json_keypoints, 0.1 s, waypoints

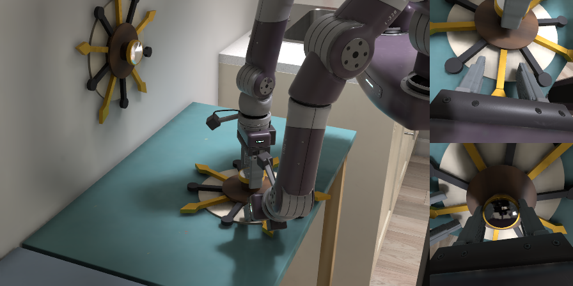R 374 27 872, 0 0 -100, 20 -98 0, 56. L 357 132 844, 14 -76 -63, -98 -18 0, 54. Base. Camera 482 1223 1550, -2 -89 -45, -100 2 1
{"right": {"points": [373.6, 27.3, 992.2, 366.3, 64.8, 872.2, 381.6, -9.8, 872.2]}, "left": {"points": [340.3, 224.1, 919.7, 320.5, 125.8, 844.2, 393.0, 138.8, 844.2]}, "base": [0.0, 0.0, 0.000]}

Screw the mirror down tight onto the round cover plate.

{"right": {"points": [375.3, 27.8, 992.5, 372.3, 60.8, 872.5, 378.8, -5.2, 872.5]}, "left": {"points": [340.6, 221.3, 915.7, 319.4, 125.2, 837.8, 392.1, 137.5, 837.7]}, "base": [0.0, 0.3, 0.000]}
